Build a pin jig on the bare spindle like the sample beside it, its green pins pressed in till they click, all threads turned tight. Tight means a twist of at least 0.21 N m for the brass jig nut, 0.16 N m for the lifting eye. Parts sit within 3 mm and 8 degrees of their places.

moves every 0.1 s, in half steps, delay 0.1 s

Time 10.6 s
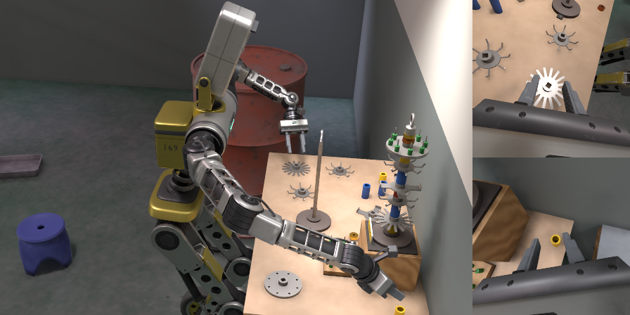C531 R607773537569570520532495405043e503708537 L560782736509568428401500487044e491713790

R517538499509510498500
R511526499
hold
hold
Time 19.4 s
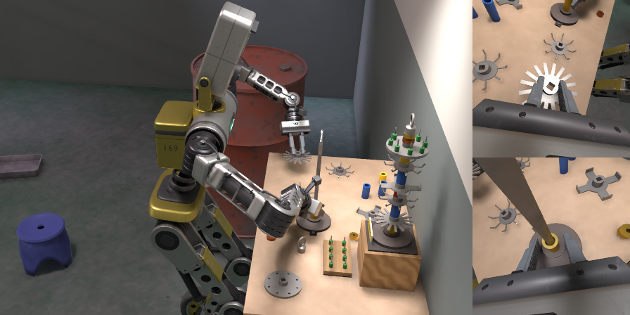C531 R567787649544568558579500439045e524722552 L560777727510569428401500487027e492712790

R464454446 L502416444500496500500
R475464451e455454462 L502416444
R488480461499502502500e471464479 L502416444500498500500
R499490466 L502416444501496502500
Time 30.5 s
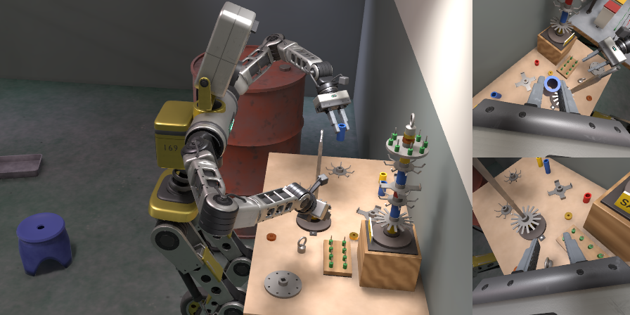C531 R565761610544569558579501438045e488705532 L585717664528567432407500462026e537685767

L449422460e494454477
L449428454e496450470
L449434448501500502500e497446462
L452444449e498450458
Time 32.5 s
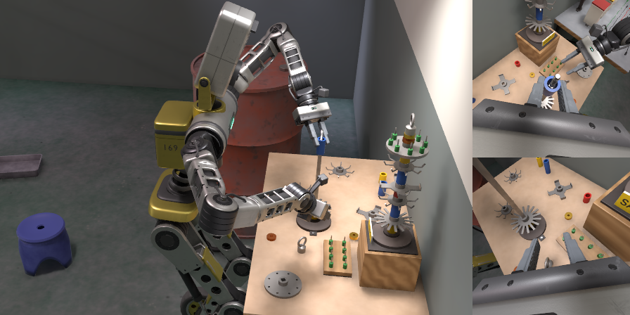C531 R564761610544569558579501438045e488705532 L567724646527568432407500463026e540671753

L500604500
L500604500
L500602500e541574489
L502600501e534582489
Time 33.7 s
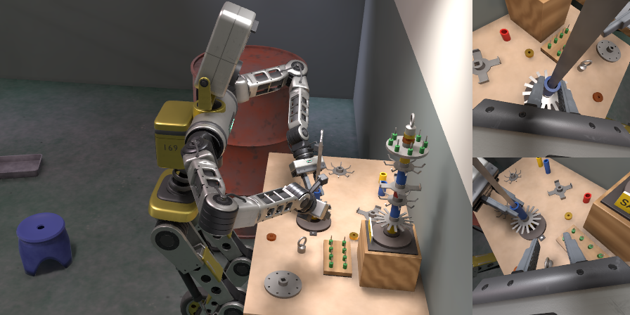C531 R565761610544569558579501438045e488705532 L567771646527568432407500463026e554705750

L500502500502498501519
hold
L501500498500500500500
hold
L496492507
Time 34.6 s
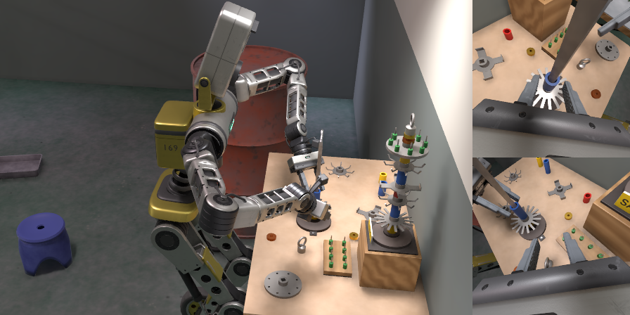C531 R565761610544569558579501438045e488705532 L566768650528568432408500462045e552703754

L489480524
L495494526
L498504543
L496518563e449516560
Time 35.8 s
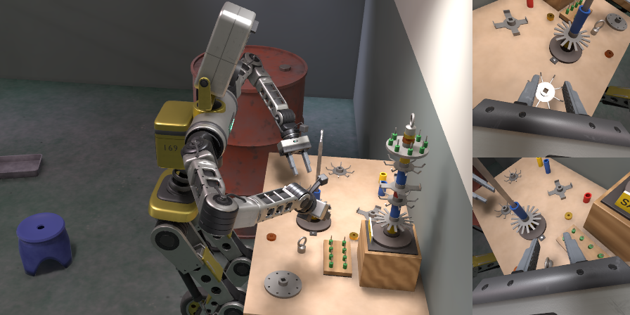C531 R564761610544569558579501438045e488705532 L560778692528568432407500462045e512711786

hold
hold
L500500500
hold
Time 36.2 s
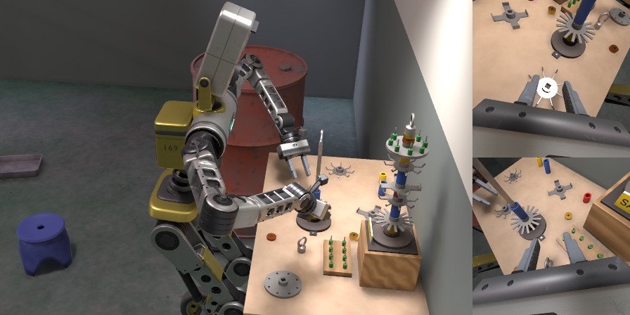C531 R565761610544569558579501438045e488705532 L560782692527568432407500462045e513712786

L502508499
L504520493
L506536487
L507548483
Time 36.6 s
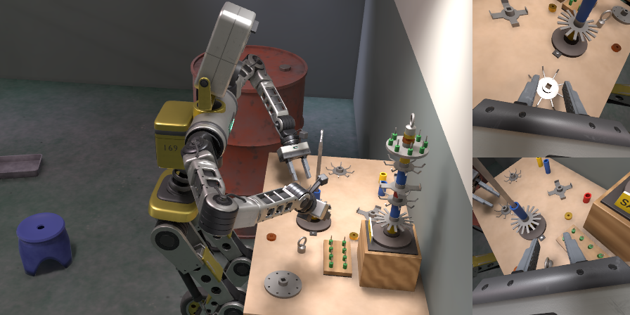C531 R565761610544569558579501438045e488705532 L561785691527568432407500462045e515712785

L504550487
L502540492
L501526498
hold
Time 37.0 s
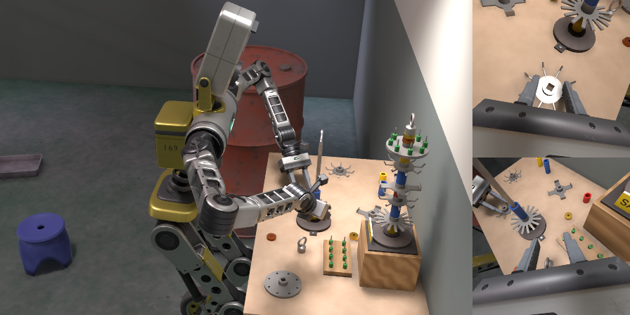C531 R565761610544569558579501438045e488705532 L562795689527568432407500462045e522717782

hold
hold
L500500500500500500460
L500502500500500500460
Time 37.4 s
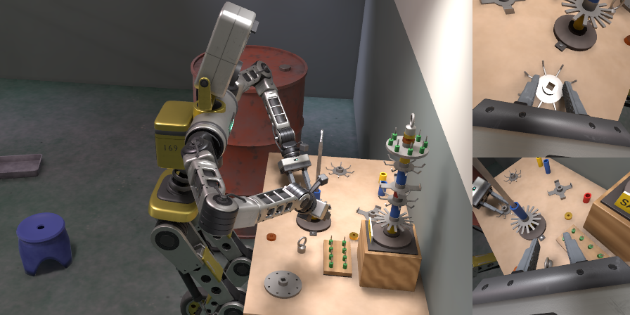C531 R565761610544569558579501438045e488705532 L562795689527568432407500462042e522718781

L500502500500500500473
hold
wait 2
L500482500
L500458500
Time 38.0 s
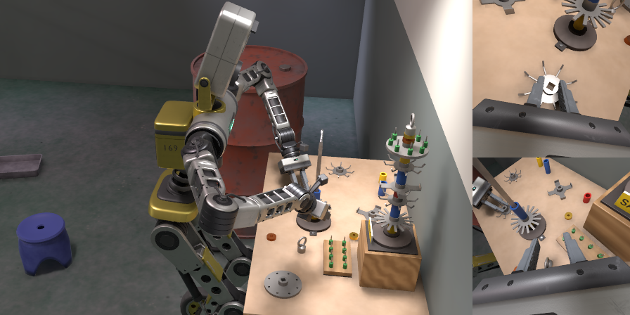C531 R565761610544569558579501438045e488705532 L561795689527568432407500462027e522718781

L503432497
L505412491500502500500
L507402483500506500500
L509400477500506500500
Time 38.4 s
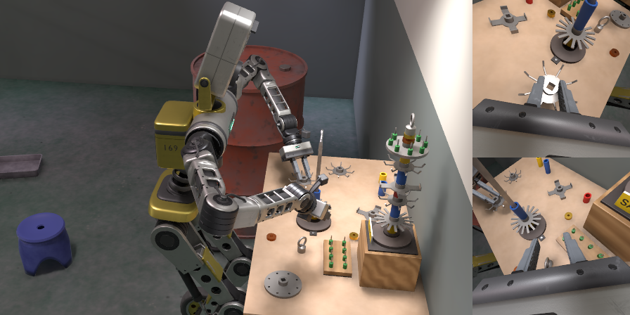C531 R565761610544569558579501438045e488705532 L562778688527568432407500463026e518713784

L509402476500506500500
L511402476500508500500
L511402476498508499500e515472490
L511402476498506499500e517466490
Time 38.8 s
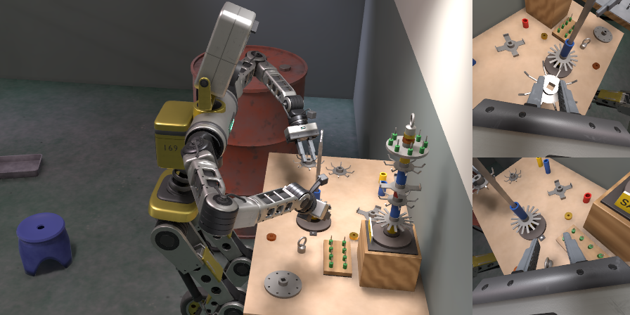C531 R565761610544569558579501438045e488705532 L564756683523568431405500469026e518708784

L511402476498506499500
L511402476500508500500
L511402476500508500500
L509402476498506499500
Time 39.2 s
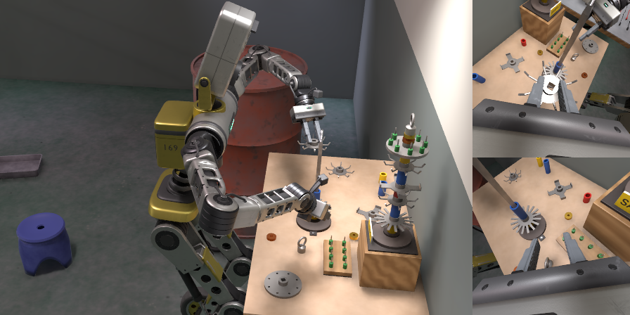C531 R565761610544569558579501438045e488705532 L567735677519568429403500474027e523701781

L509402476498506499500
L509402476500506500500e527454472
L509404469e526446466
L505408462500502500500
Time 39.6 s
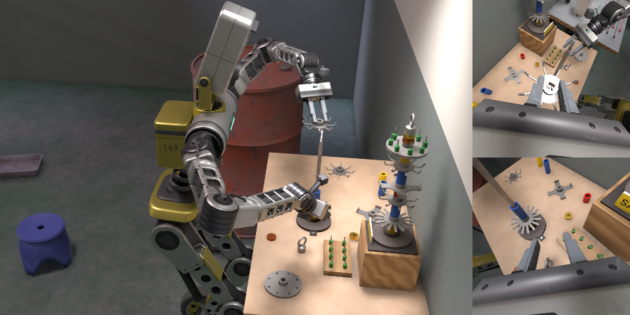C531 R565761610544569558579501438045e488705532 L569713672516568428402500478027e529692776

L500420448502502501500
L497436432
L490468418
L486498413
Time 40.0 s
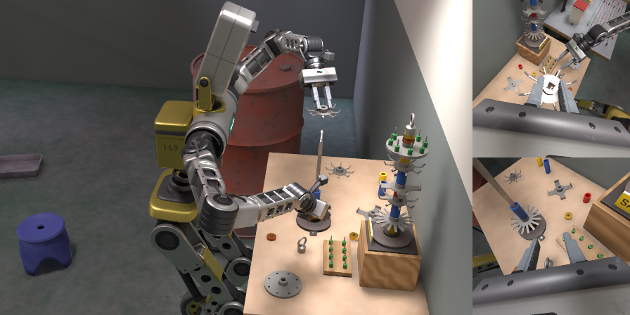C531 R565761610544569558579501438045e488705532 L568697659515569429402500479027e536680765

L490520433498500499500
L497528462e513492477
L500518485e502494492
hold
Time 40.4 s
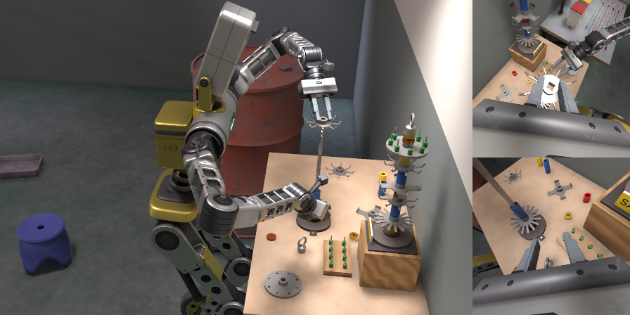C531 R565761610544569558579501438045e488705532 L567701646515569429402500479027e542675755

hold
hold
L500520500
L500538500
L502550501
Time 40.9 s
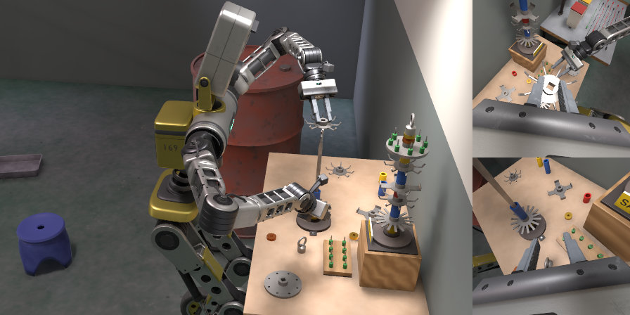C531 R565761610544569558579501438045e488705532 L567702646515568429402500479027e542675755

L502554501
L500558500
L500558500
L499566502
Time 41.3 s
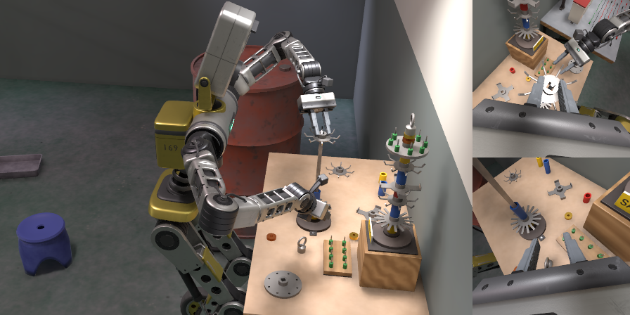C531 R565761610544569558579501438045e488705532 L567714646515568429402500479027e544680756

L499574502e508518500
L500586500e511520497
L500598500e517526492
L500602500
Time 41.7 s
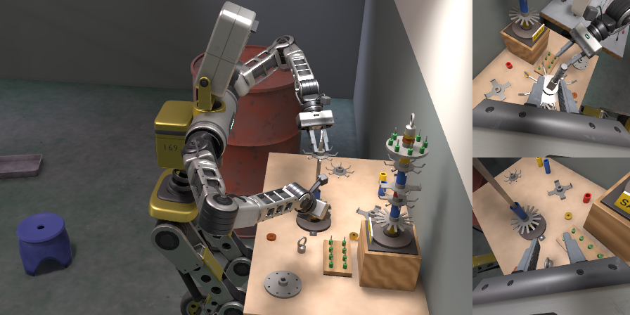C531 R564761610544569558579501438045e488705532 L567731646515568429402500479027e546684756

L500600500
L500594500
L502584501
L502564501e512538493
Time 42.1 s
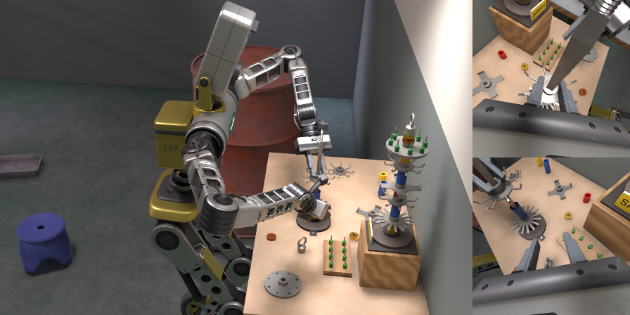C531 R565761610544569558579501438045e488705532 L567753646515568429402500479027e551693754

L502540501e507526498
L500518500e503514497
Le501502498
L500502500
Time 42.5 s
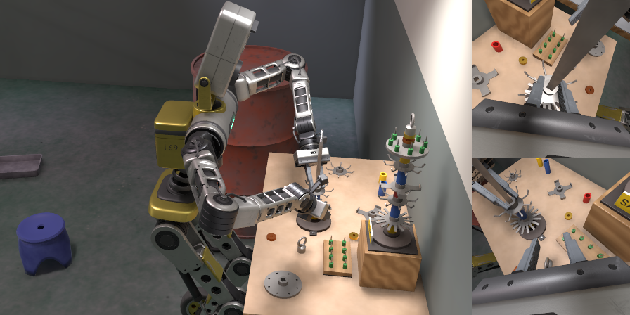C531 R565761610544569558579501438045e488705532 L567763646515568428402500479027e552700753

hold
L500502500500500500520
hold
hold
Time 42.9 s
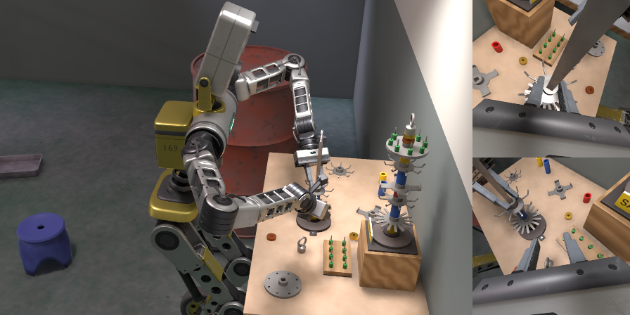C531 R565761610544569558579501438045e488705532 L567763646515568428402500479035e552700753

hold
L499498502
L497488516
L494476529
L493468540
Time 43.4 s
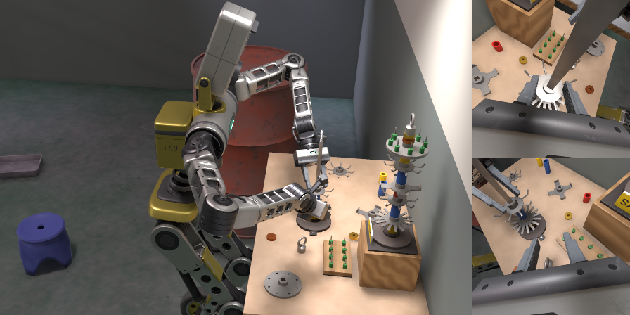C531 R565761610544569558579501438045e488705532 L567762647515568429402500479047e551699754

L492466543e464470538
L492474533
L501484519
L528488518502496501500
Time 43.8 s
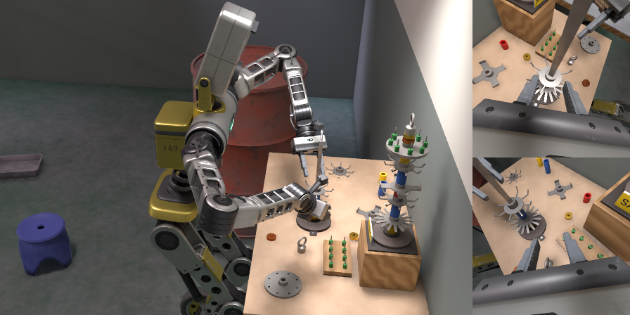C531 R564761610544569558579501438045e488705532 L565755656515568428402500479047e544694762

L555486520502492501500
L580492513500490500500
L595502502500488500500e521508477
L597516482498488499500e534506460
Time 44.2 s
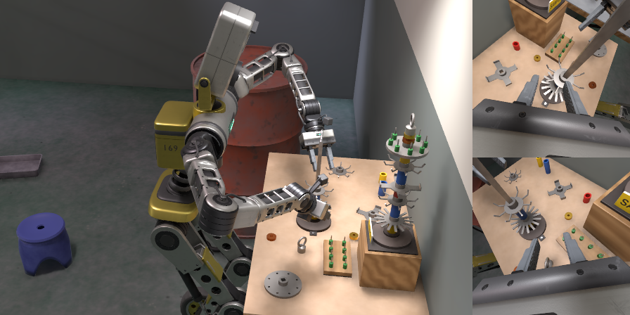C531 R564761610544569558579501438045e488705532 L576753659519568430403500474047e543694763

L588526461494486498497
L576536445493486496500
L565540433493488496500
L560544428493488496500
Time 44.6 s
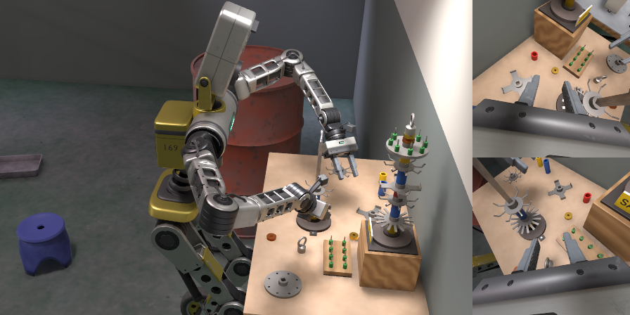C531 R565761610544569558579501438045e488705532 L595758652526566430406500465044e552696752

L560544428493486496500e535540423
L563544433496486499500
L566546438502488501500
L565548442508490502500
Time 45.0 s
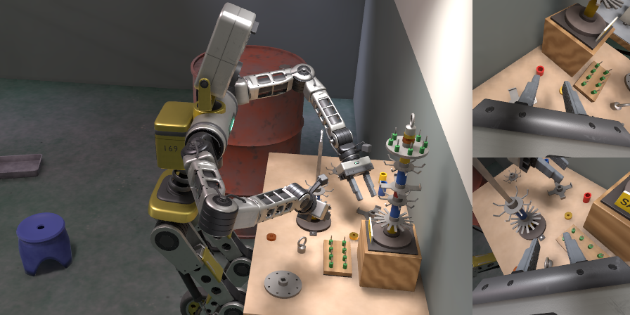C531 R565761610544569558579501438045e488705532 L609768637534563430410500456044e560704734

L559550448511490505500
L539548466507494504500
R500500500 L518540480504498501500
L507524492
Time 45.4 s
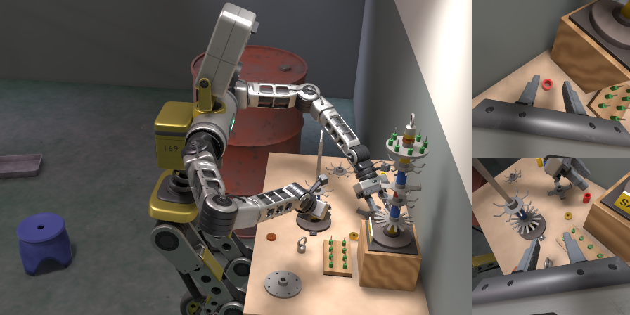C531 R565761610544569558579501438045e488705532 L621779626536568436413500451044e563716717

hold
L500502500
hold
L500502500
L502512494
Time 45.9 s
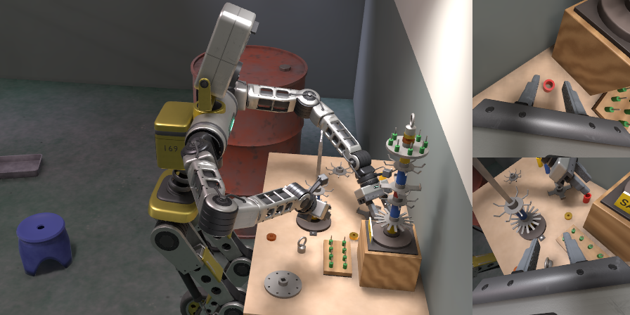C531 R565761610544569558579501438045e488705532 L622782625536568437413500451044e563718715

L505528489
L508544486
L508554486
L505548491
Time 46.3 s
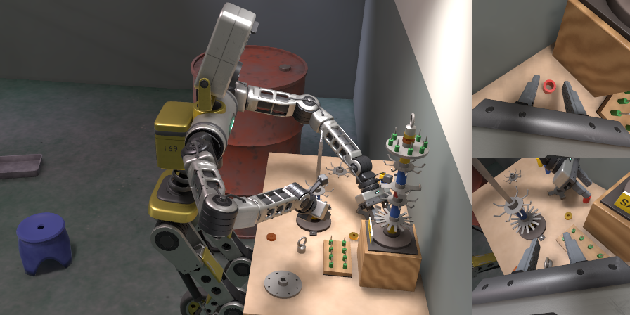C531 R565761610544569558579501438045e488705532 L623788623536568437413500451044e562724711

L503534497
L502516499
hold
L500500500
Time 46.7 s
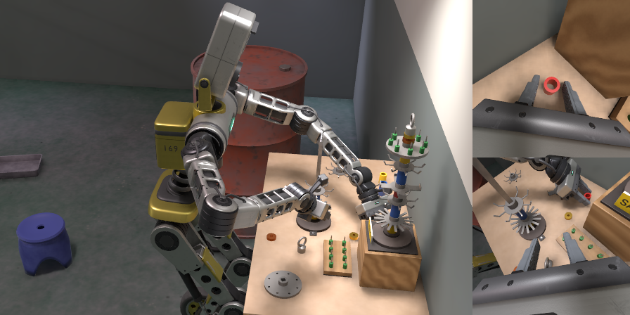C531 R565761610544569558579501438045e488705532 L624795622536568436413500451044e560731707

L499500502500500500460
L499500502500500500460
L500500500500500500471
hold
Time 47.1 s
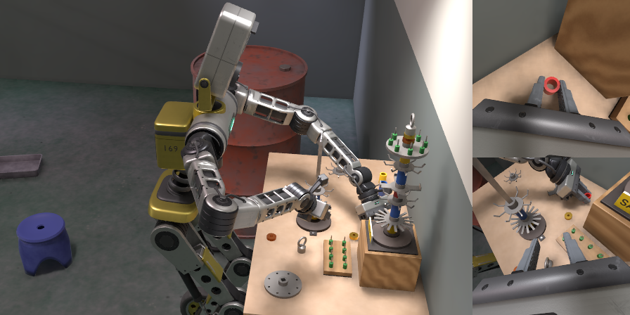C531 R565761610544569558579501438045e488705532 L624795622536568436413500451025e560731707

hold
hold
L500482500
L500458500
L494430505
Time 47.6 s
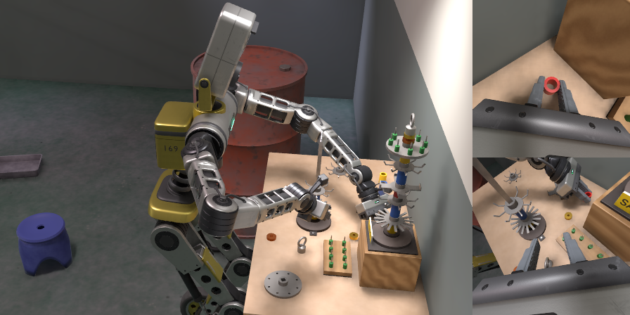C531 R565761610544569558579501438045e488705532 L624793622536568436413500451025e560729707

L485412510
L475404516500502500500
L467406522501504502500
L464406523501504502500e497416547
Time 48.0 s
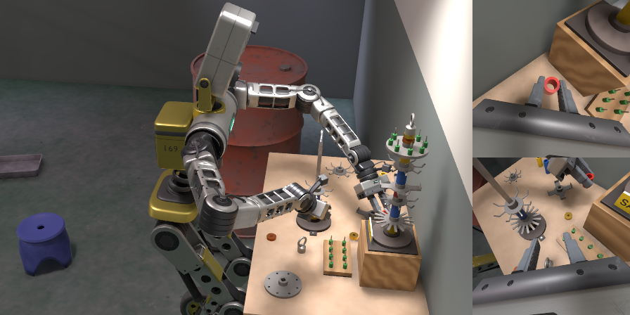C531 R565761610544569558579501438045e488705532 L620773624536568436413501451025e563714715

L462406522500504500500e494424544
L462406522500504500500e487432546
L462408522501504502500e483442543
L462406522501504502500
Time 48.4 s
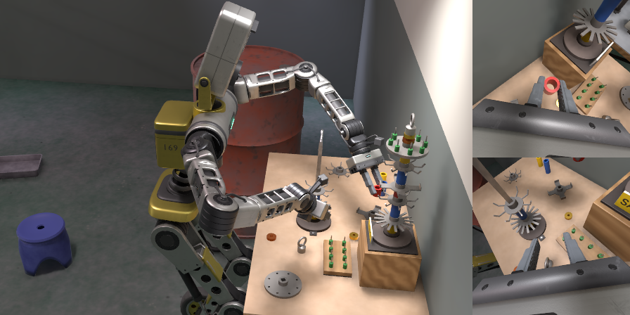C531 R565761610544569558579501438045e488705532 L611753630534569436412500453025e561697726

L462406522500504500500
L460406524500504500500
L458408523500504500500
L458410523500506500500
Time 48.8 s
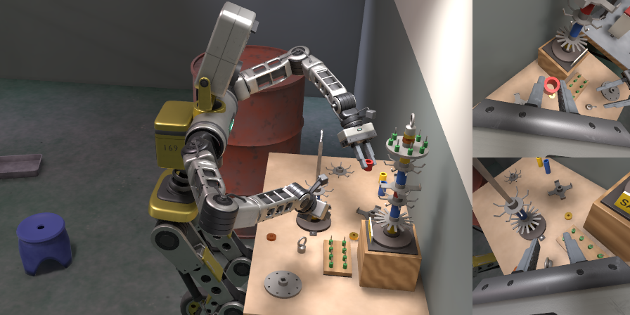C531 R565761610544569558579501438045e488705532 L603732635532569435410500456025e556686735

L457410525
L451414525500504500500
L443420525498506499500e467466536
L431432524
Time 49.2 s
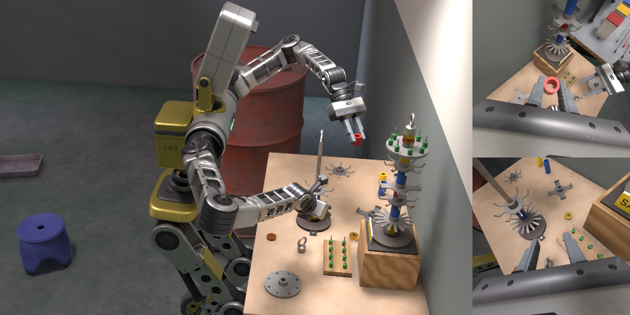C531 R565761610544569558579501438045e488705532 L592712641530569434409501459025e550678743

L420442525499504502500
L414454523
L415468521500504500500
L437490509
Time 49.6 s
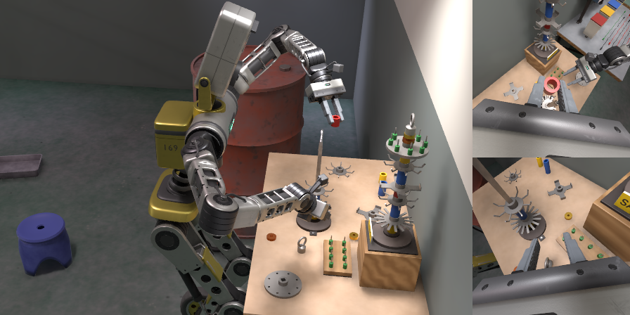C531 R565761610544569558579501438045e488705532 L574700646528568432408500461025e542672752

L467510499
L487512494
hold
hold
